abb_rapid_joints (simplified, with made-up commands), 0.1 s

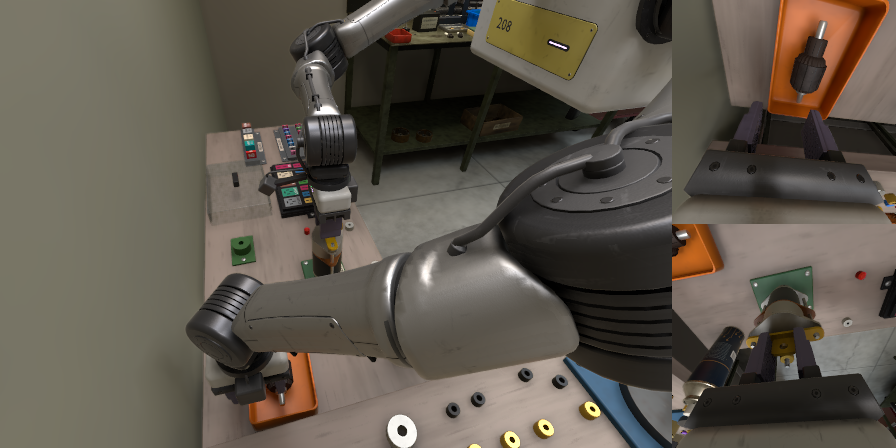R joints 60 11 -88 95 60 -89 84, 428 45 174, 0 0 -100, -1 -100 0, 26. L joints 78 31 -120 68 -86 53 -54, 589 264 101, 0 0 -100, -100 4 0, 50. Torso joints 526. Base. Camera 542 468 591, -21 -69 -69, -96 27 3
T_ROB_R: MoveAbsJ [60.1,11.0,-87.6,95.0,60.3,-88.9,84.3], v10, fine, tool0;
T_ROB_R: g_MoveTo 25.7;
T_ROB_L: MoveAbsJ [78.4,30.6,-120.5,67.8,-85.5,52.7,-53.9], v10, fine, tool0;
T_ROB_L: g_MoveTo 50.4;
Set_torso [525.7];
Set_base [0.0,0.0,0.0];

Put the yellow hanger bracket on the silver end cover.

T_ROB_R: MoveAbsJ [59.7,10.9,-87.8,94.5,59.9,-88.5,84.1], v40, fine, tool0;
T_ROB_R: g_MoveTo 0.0;
